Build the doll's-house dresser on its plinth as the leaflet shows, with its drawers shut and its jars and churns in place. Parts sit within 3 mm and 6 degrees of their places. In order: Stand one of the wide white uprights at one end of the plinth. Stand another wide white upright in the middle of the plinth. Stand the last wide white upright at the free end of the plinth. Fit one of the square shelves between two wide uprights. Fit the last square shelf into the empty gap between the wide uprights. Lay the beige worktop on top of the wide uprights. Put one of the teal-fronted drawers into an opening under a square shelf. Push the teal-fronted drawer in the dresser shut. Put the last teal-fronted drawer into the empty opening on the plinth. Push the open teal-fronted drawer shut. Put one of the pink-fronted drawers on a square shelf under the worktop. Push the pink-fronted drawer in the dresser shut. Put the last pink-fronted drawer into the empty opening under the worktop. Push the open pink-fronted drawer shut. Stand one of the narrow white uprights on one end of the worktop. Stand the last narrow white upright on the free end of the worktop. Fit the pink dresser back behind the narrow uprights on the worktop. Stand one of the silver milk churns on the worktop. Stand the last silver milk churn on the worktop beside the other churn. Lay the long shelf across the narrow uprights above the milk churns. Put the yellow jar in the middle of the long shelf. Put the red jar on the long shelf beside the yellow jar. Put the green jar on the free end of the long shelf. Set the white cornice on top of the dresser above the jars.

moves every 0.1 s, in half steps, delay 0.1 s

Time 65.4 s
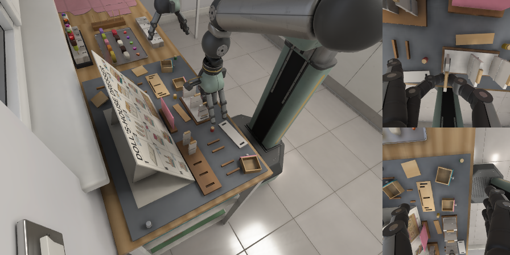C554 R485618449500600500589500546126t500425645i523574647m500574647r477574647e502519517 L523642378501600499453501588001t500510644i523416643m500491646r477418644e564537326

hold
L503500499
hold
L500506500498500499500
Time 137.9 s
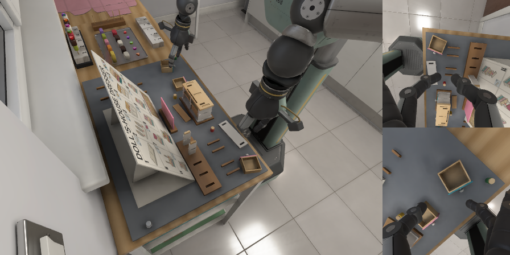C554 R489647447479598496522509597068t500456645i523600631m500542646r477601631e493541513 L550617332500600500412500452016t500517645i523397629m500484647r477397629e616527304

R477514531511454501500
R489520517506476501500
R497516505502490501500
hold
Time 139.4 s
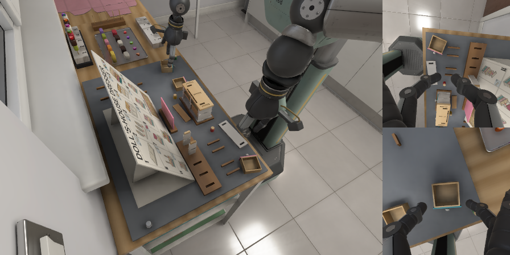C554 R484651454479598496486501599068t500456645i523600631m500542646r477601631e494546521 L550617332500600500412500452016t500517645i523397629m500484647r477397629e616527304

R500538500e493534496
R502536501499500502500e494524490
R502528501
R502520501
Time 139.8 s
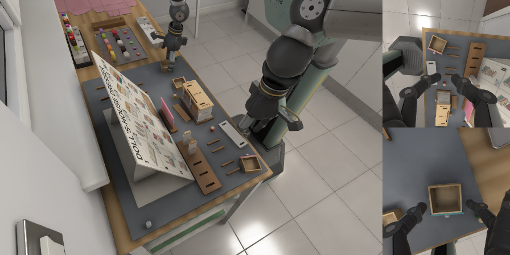C554 R483658454479598497486500599068t500456645i523600631m500542646r477601631e493552520 L550617332500600500412500452016t500517645i523397629m500484647r477397629e616527304

R502510501
hold
R502500501
hold
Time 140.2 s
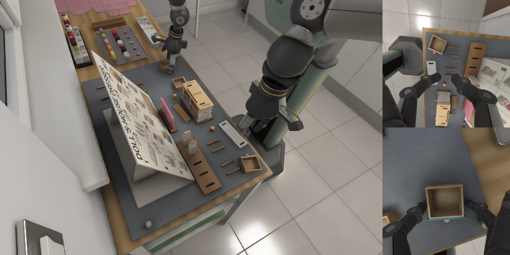C554 R483661454478598497486500599068t500456645i523600631m500542646r477601631e493554519 L550617332500600500412500452016t500517645i523397629m500484647r477397629e616527304

R502498501t500502500i500503498m500498500r500502498
Rt500505500m500495500
hold
Rt500505500m500495500
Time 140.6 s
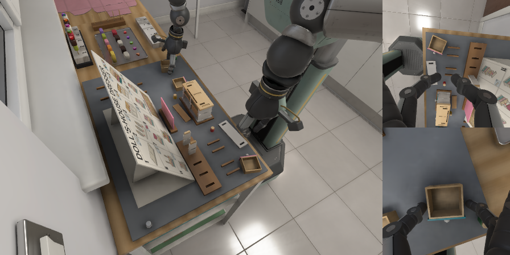C554 R483661454478598497486500599066t500457645i523601630m500541646r477601631e493554519 L550617332500600500412500452016t500517645i523397629m500484647r477397629e616527304

Rt500505500m500495500
Rt500505500m500495500
Rt500505500m500495500
Rt500501500m500499500
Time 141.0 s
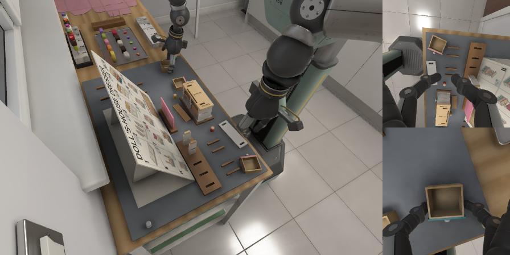C554 R483661454478598497486500599055t500463645i523603629m500535646r477600631e493554519 L550617332500600500412500452016t500517645i523397629m500484647r477397629e616527304

Rt500504499i500499501m500494499r500501499
Rt500508499i500494505m500487498r500499501
Rt500511498m500482496r500495504
Ri500494505r500493505
Rt500512498i500494505m500483496r500493506
Ri500494505r500493505
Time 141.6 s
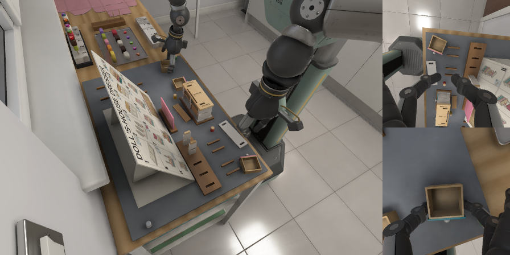C554 R483661454478598497486500599051t500464645i523597633m500533646r477596635e493554519 L550617332500600500412500452016t500517645i523397629m500484647r477397629e616527304

Ri500493505r500493504
R502496501i500493505r500493504
R502484501i500496503r500494503
R503468499i500496502r500493504
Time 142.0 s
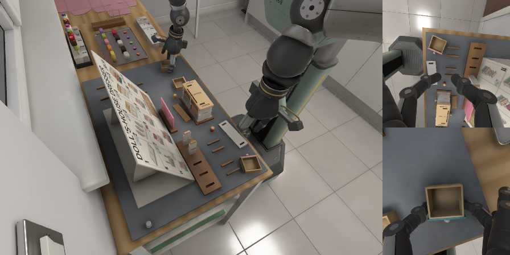C554 R483661454478598497486500599051t500464645i523590639m500533646r477587641e493554519 L550617332500600500412500452016t500517645i523397629m500484647r477397629e616527304

R512456495500496500500i500499501r500494503
R525450486500492500500
R541440472499490502500i500498501r500497501
R559430459499486502500i500499500r500497501
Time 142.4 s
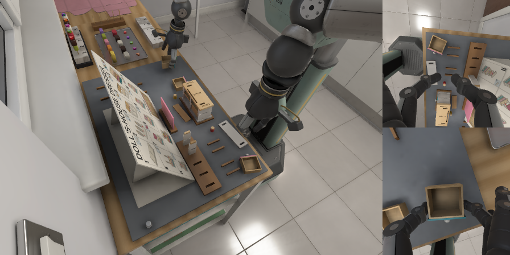C554 R486653452478598496483500599051t500464645i523588641m500533646r477581644e493550520 L550617332500600500412500452016t500517645i523397629m500484647r477397629e616527304

R570432451500482500500e492450446
R577438443500480500500i500498501e491448426
R578456435499482502500i500496502e493442404
R580470427499484502500e498442380
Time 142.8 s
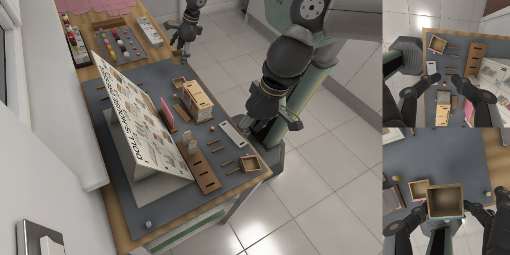C554 R500639442478597493471501596051t500464645i523586641m500533646r477578645e492540509 L550617332500600500412500452016t500517645i523397629m500484647r477397629e616527304

R581484425499484502500e504458374
R582492423499484502500i500497501e508478371
R579498426500484500500e516488378
R578504427498486499500i500497501e523496381
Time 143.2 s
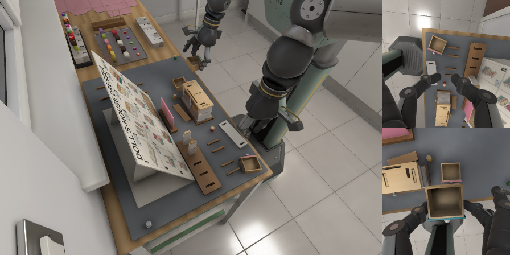C554 R517634426477597490459500591051t500464645i523582643m500533646r477578645e493530482 L550617332500600500412500452016t500517645i523397629m500484647r477397629e616527304

R560522445497488501500i500497501
R542546461497488501500
R523574478499490502500
R509592491499492502500
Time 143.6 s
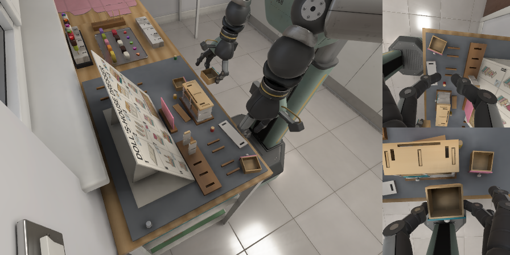C554 R531640412478597487450500587051t500464645i523578645m500533646r477578645e497533459 L550617331500600500412500452016t500517645i523397629m500484647r477397629e616527304

R497580496
R490554497
R494526499
R499506502500498500500
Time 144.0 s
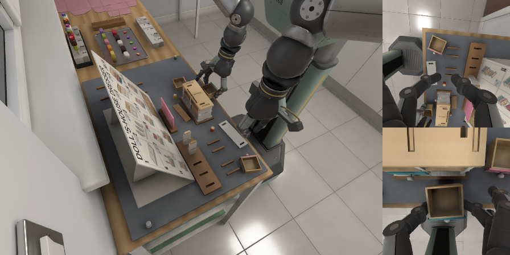C554 R530656410478596486447500585051t500464645i523578645m500533646r477578645e496547453 L550617332500600500412500452016t500517645i523397629m500484647r477397629e616527304

hold
hold
hold
hold
hold
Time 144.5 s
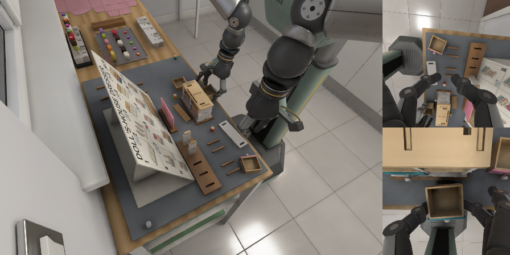C554 R530657410478596486447500585051t500464645i523578645m500533646r477578645e496547453 L550617332500600500412500452016t500517645i523397629m500484647r477397629e616527304

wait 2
R493500501499502502500
R485500499
R486500497e499494506
R488500496
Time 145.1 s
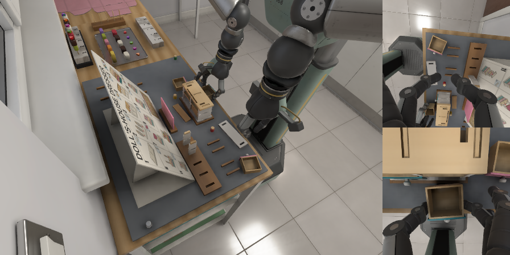C554 R528657409477596486447500585051t500464645i523578645m500533646r477578645e495547453 L550617332500600500412500452016t500517645i523397629m500484647r477397629e616527304

R493502496
R496504498
R497502501
R497500501
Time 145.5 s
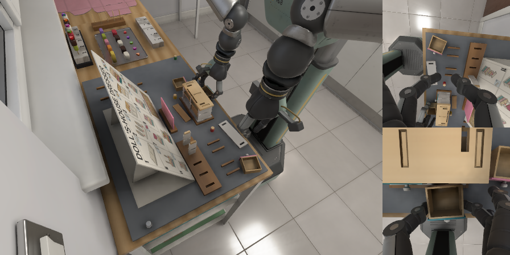C554 R527658408477596486447500585051t500464645i523578645m500533646r477578645e495547454 L550617332500600500412500452016t500517645i523397629m500484647r477397629e616527304

R496498503
R495498504
R495498504501500498500
R496498503502502496500
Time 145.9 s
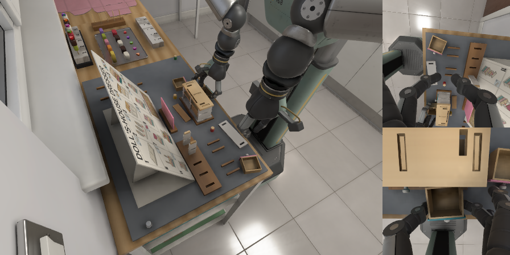C554 R526658408477596486447500585051t500464645i523578645m500533646r477578645e495547455 L550617332500600500412500452016t500517645i523397629m500484647r477397629e616527304

R495496497502504496500
R491496495502504496500
R495498497501504498500
hold
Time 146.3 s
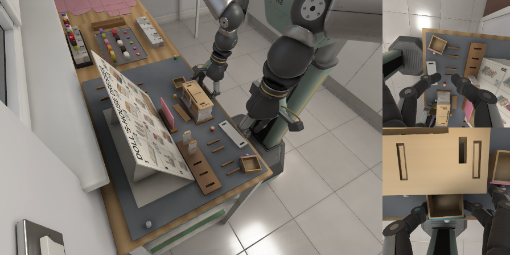C554 R524658407480597488449500586051t500464645i523578645m500533646r477578645e494547456 L550617332500600500412500452016t500517645i523397629m500484647r477397629e616527304

hold
hold
R496498500501502498500
R493498496502504496500
R491498495502506496500
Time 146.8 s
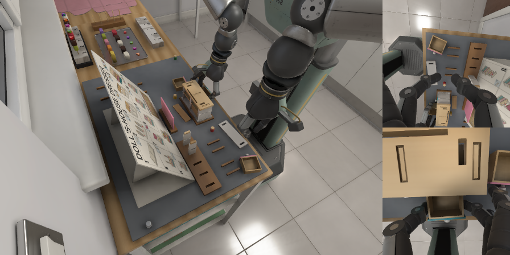C554 R524658407480597489450500587051t500464645i523578645m500533646r477578645e494547456 L550617332500600500412500452016t500517645i523397629m500484647r477397629e616527304

R491498495501506498500
R489498495501504498500
R488498494
R493498496500502500500
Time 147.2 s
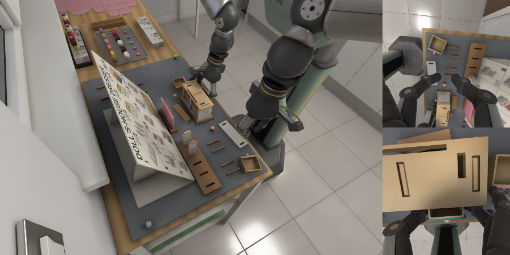C554 R522658406481598490454500589051t500464645i523578645m500533646r477578645e494547457 L550617332500600500412500452016t500517645i523397629m500484647r477397629e616527304

hold
hold
Rt500509499m500487498
Rt500503500m500496500
Rt500499500m500501500
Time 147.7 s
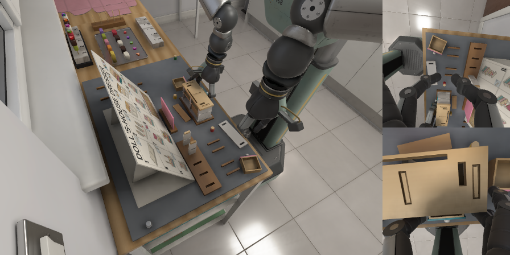C554 R521658405481598491455500589051t500464645i523578645m500533646r477578645e494547457 L550617332500600500412500452016t500517645i523397629m500484647r477397629e616527304

hold
Rt500499500
Rt500499500m500501500
Rt500497500m500503500
Rt500493500i500508496m500507500r500508496
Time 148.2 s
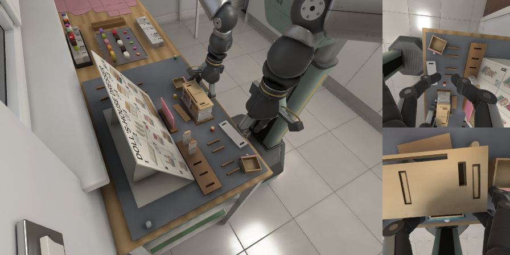C554 R521658405481598491455500589055t500462645i523578645m500535646r477578645e494547457 L550617332500600500412500452016t500517645i523397629m500484647r477397629e616527304

Rt500493500i500514493m500507500r500514492
Rt500495500i500518490m500505500r500514492
Ri500516490r500513491
Rt500499500i500511491r500510493
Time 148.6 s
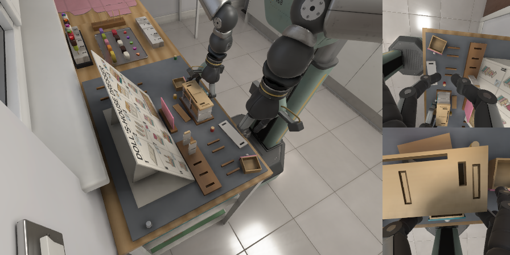C554 R521658405481598491455500589067t500457645i523590639m500542647r477588639e494547457 L550617332500600500412500452016t500517645i523397629m500484647r477397629e616527304

Ri500507494r500508495
Rr500505497
R503498504r500505496
R515496510i500504496
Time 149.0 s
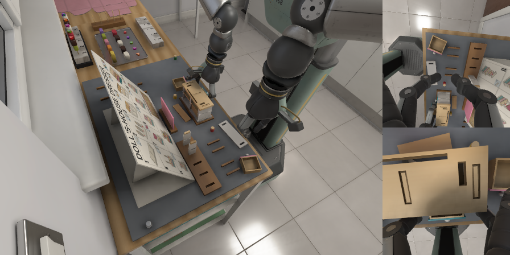C554 R521658405481598491455500589069t500456645i523599633m500542646r477600632e494547457 L550617332500600500412500452016t500517645i523397629m500484647r477397629e616527304

R528492516r500503497
R534490522
R530490524r500504496
R512494529
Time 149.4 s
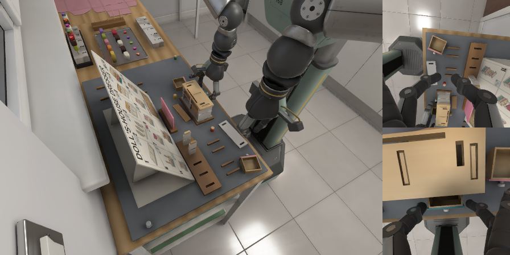C554 R526656408481598491455500589069t500456645i523599633m500542646r477600632e494546456 L550617332500600500412500452016t500517645i523397629m500484647r477397629e616527304

R494498533r500503497
R481500528
R478500516
R479498502r500503498
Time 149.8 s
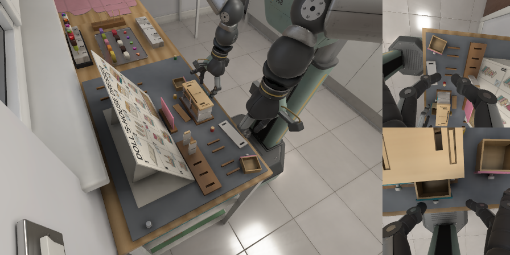C554 R525656413481598491455500589069t500456645i523598633m500542646r477600632e493546460 L550617332500600500412500452016t500517645i523397629m500484647r477397629e616527304

R477498493
R477498488r500503497
R479500489
R481500493r500501499
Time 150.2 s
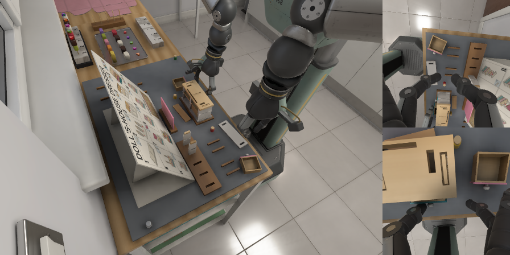C554 R520656412482598491455500589069t500456645i523598633m500542646r477602630e492546464 L550617332500600500412500452016t500517645i523397629m500484647r477397629e616527304

R487498495
R494498499
hold
hold
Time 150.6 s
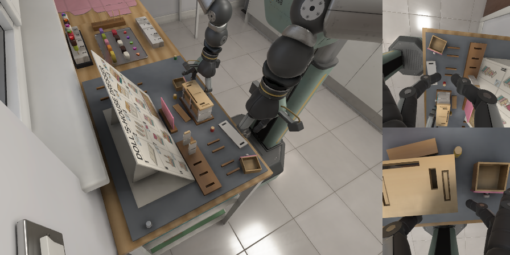C554 R517656410482598491454500589069t500456645i523598633m500542646r477603629e492546464 L550617332500600500412500452016t500517645i523397629m500484647r477397629e616527304

R512492508500500500500
R522484514
R526482515e505482494
R522484514
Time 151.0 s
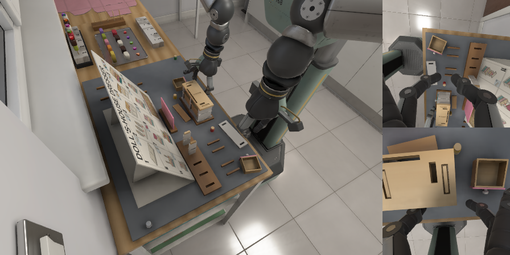C554 R519654412482598491454500589069t500456645i523598633m500542646r477603629e492545464 L550617332500600500412500452016t500517645i523397629m500484647r477397629e616527304

R516490508
hold
R501498503
hold
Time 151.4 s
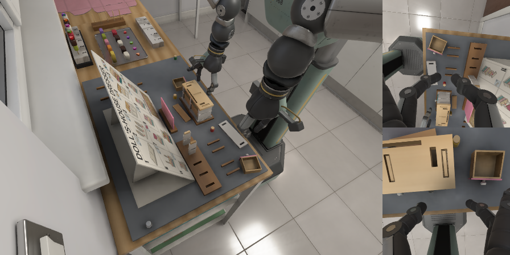C554 R522652413481598491454500589069t500456645i523598633m500542646r477603629e493542463 L550617332500600500412500452016t500517645i523397629m500484647r477397629e616527304

R500498504t500501500m500498500
R495494518501500498500t500502500m500497500
R486488536501502498500t500506499i500503498m500491499r500497503
R473480561500504496500t500502500i500504496m500499500r500500501
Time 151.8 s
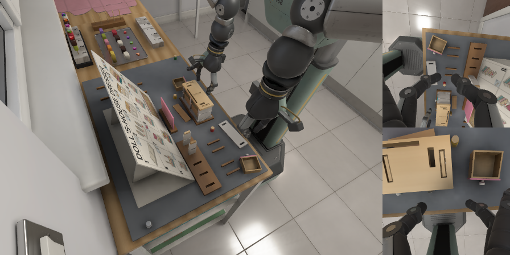C554 R522652414482598491454500589067t500456645i523598633m500541646r477603629e492542465 L550617332500600500412500452016t500517645i523397629m500484647r477397629e616527304

R465474577502506492500
R463474577504506493500r500501499
R462478566504506493500
R460490534504506493500
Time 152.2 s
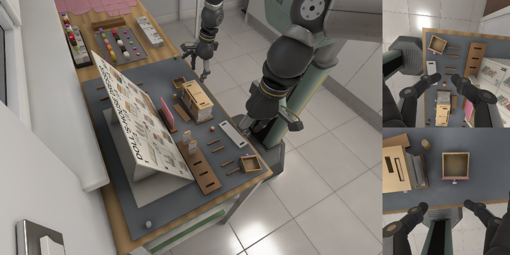C554 R515647429486599493458500591063t500458645i523602630m500539646r477601630e490539485 L550617332500600500412500452016t500517645i523397629m500484647r477397629e616527304

R457502500504506493500e501500521
R452512475505506491500
R455518461505506491500
R471522469503504495500
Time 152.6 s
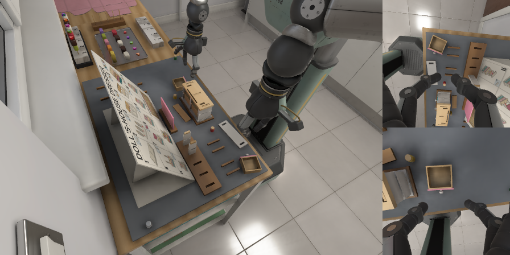C554 R505647431492600496462500592064t500458645i523602629m500540646r477601630e490539493 L550617332500600500412500452016t500517645i523397629m500484647r477397629e616527304

R487522486
R496516498500502500500
hold
hold
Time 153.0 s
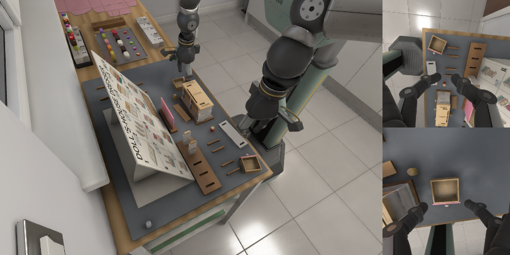C554 R501652426495600498464500593064t500458645i523602629m500540646r477601630e489543489 L550617332500600500412500452016t500517645i523397629m500484647r477397629e616527304

hold
R502514501
R502528501
R502536501
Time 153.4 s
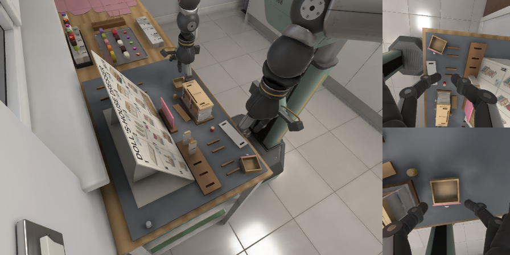C554 R501653426495600498464500593064t500458645i523602629m500540646r477601630e489543488 L550617332500600500412500452016t500517645i523397629m500484647r477397629e616527304

R502534501
R503528504
R501520503499498502500
R502510501
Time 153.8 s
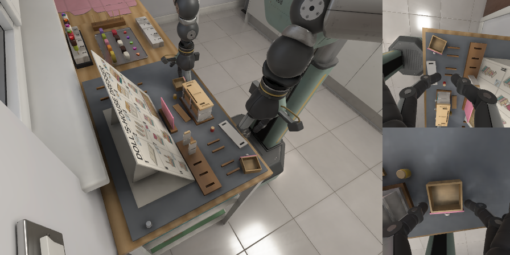C554 R501660426495600498464500593064t500458645i523602629m500540646r477601630e488548487 L550617332500600500412500452016t500517645i523397629m500484647r477397629e616527304

hold
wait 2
Rt500503500m500497500
Rt500505500m500495500
hold
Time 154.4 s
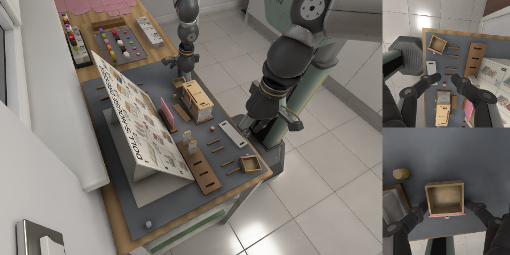C554 R501662426494600498464500593062t500459645i523602629m500539646r477601630e488549486 L550617332500600500412500452016t500517645i523397629m500484647r477397629e616527304

Rt500505500m500495500
Rt500505500m500495500
Rt500505500m500495500
Rt500503499i500500501r500501499
Rt500506499i500497503m500489498r500499501
Rt500510498i500494505m500483496r500495504
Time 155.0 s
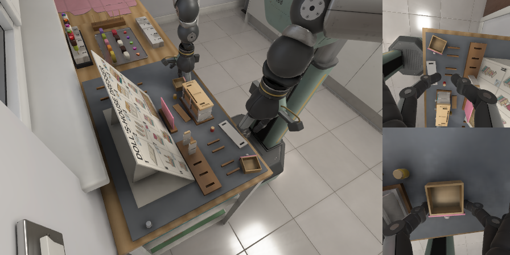C554 R501662426494600498464500593053t500464645i523602629m500535647r477601631e488549486 L550617332500600500412500452016t500517645i523397629m500484647r477397629e616527304

Rt500511498i500494505m500483496r500493506
Rt500512498i500494505m500482496r500492506
Ri500494505r500494505
Ri500493505r500494504
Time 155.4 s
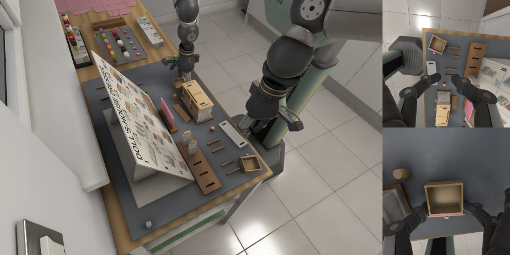C554 R501662426494600498464500593051t500464645i523597634m500533646r477595636e488549486 L550617332500600500412500452016t500517645i523397629m500484647r477397629e616527304

Ri500493505r500494504
Ri500493504
R501492503i500493504r500495503
R501478503
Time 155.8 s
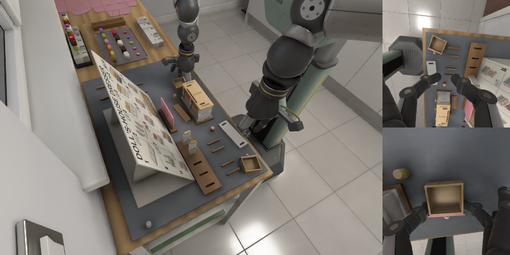C554 R501662426494600498464500593051t500464645i523589640m500533646r477588640e488549486 L550617332500600500412500452016t500517645i523397629m500484647r477397629e616527304

R503466504501500498500i500494503
R508458511501498498500i500495503r500498501
R518452523502496496500e507464522
R529444535504492493500i500496502r500498501
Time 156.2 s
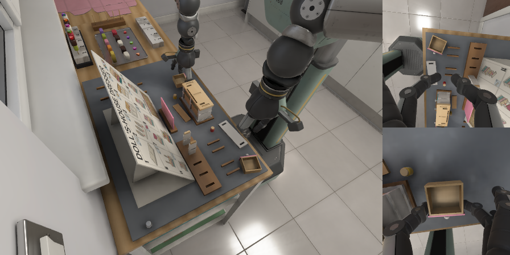C554 R502656427495600498463500593051t500464645i523582643m500533646r477585642e488546489 L550617332500600500412500452016t500517645i523397629m500484647r477397629e616527304

R544448532505490491500i500498501r500498501
R563458517505490491500
R574470491505490491500
R582478468505488491500i500499500r500498501
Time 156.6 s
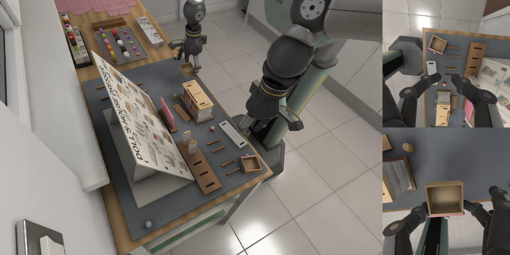C554 R511645433500600500457500590051t500464645i523579645m500533646r477583643e490538493 L550617332500600500412500452016t500517645i523397629m500484647r477397629e616527304

R575488446505490491500
R561494425505490491500e511498400
R543500421505492491500e513504405
R529504434503494495500e514506424
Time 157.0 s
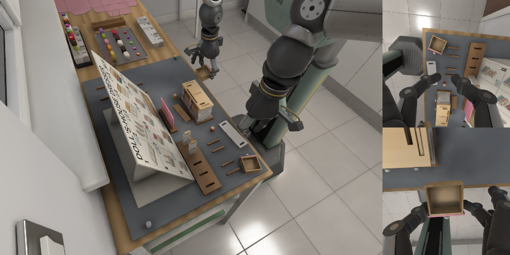C554 R527642422507600505450499587051t500464645i523578645m500533646r477582644e491537476 L550617332500600500412500452016t500517645i523397629m500484647r477397629e616527304

R517512455500496496500
R501522476
R493520492
R496510500
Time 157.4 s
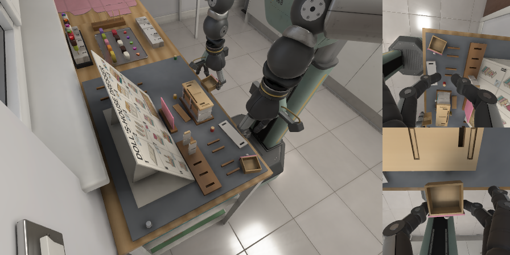C554 R530645410510599507447500585051t500464645i523578645m500533646r477581644e493539464 L550617331500600500412500452016t500517645i523397629m500484647r477397629e616527304

hold
hold
R496500500501496503500
R487502498502494505500
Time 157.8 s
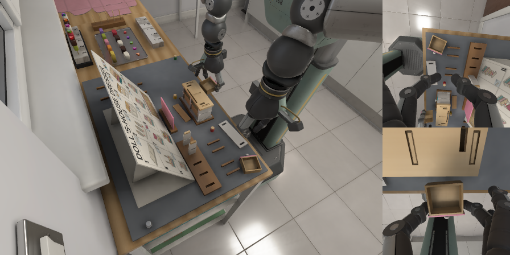C554 R530646410510599506447500585051t500464645i523578645m500533646r477581644e493540463 L550617332500600500412500452016t500517645i523397629m500484647r477397629e616527304

R487502495
R488502496
R493498501
hold
